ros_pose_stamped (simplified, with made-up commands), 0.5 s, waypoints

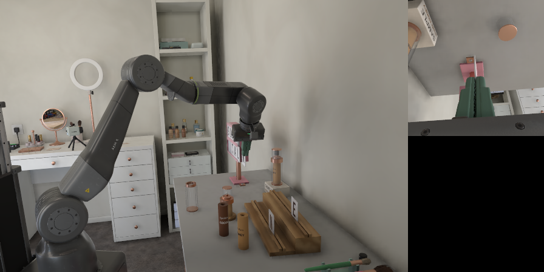R 537 444 179, -13 43 -89, -96 -28 0, 1. Base. Camera 552 -657 457, -15 97 -19, 99 14 -5
pose: {position: {x: 0.5369, y: 0.4445, z: 0.1787}, orientation: {x: -0.778, y: 0.583, z: 0.186, w: 0.140}}
gripper: {position: 0.0007}
base: {forward: 0.0000, left: 0.0000, turn_left: 0.000}

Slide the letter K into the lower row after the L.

pose: {position: {x: 0.5281, y: 0.4599, z: 0.1773}, orientation: {x: -0.781, y: 0.580, z: 0.186, w: 0.139}}
gripper: {position: 0.0000}
base: {forward: -0.0001, left: -0.0002, turn_left: 0.000}
